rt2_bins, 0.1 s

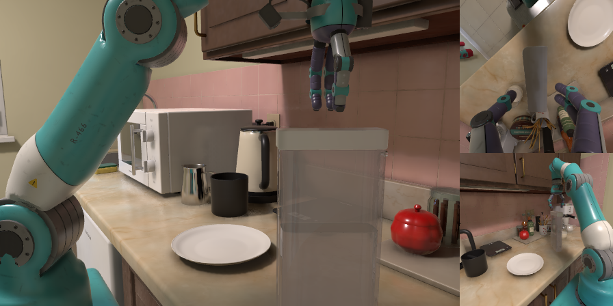R 383 -209 301, 0 0 -100, 56 83 0, 54, tips 0 -36 123, 10 33 123, -10 33 123. Camera 35 -513 302, 54 83 -15, 84 -55 -1

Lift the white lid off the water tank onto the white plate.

0 128 128 126 128 128 128 117 128 128 128 128 128 128 128 128 128
